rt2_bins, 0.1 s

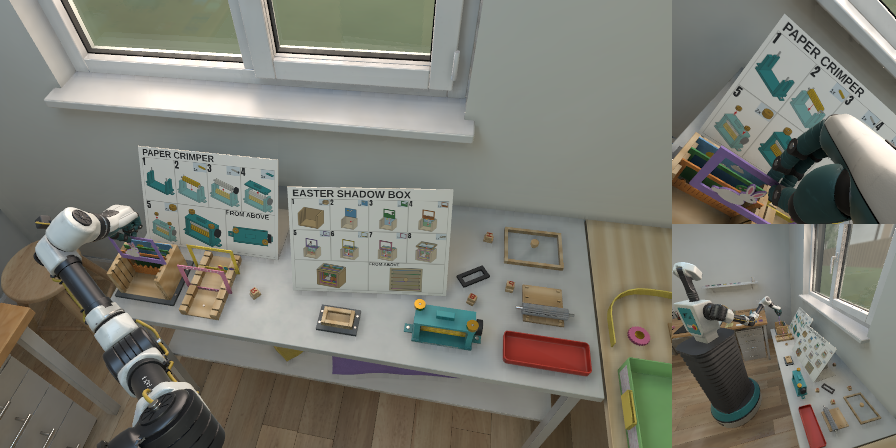R 652 -332 236, 4 -7 -100, 55 -83 8, 0, tips 15 41 124, 23 53 125, 6 53 126, -10 42 56, -22 42 51. Base. Camera -317 -238 1202, 50 -39 -78, -68 -73 -7

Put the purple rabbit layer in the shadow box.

0 131 129 123 128 128 128 255 128 128 128 128 128 128 128 128 128 128 128 128 128 128 128 128 128 128
